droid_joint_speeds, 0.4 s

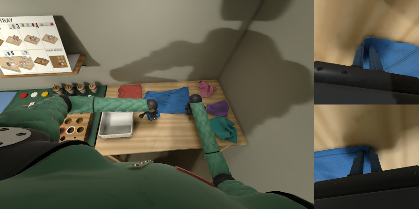R joints 9 9 -22 94 11 -94 -77, 675 -123 794, 9 1 -100, -98 -17 -9, 16. L joints 39 43 -83 107 41 -76 11, 559 164 793, 6 3 -100, 84 53 7, 14. Torso joints 933. Base. Camera 128 19 1679, 54 13 -84, 23 -97 0

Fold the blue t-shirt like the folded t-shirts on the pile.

[0.02, -0.01, 0.00, -0.03, 0.00, -0.01, 0.00, 0.92, 0.01, 0.00, 0.01, -0.01, 0.01, 0.01, -0.02, 0.95, 0.000, 0.000, 0.000, 0.000]
